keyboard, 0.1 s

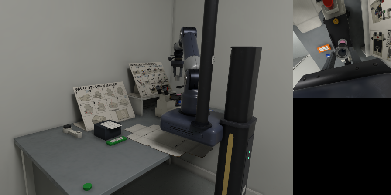R 254 188 1639, 2 100 2, -74 0 68, 46. Base. Camera 1265, 0 22 97, 100 -2 0

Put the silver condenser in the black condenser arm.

> d1 f4 w1 x4
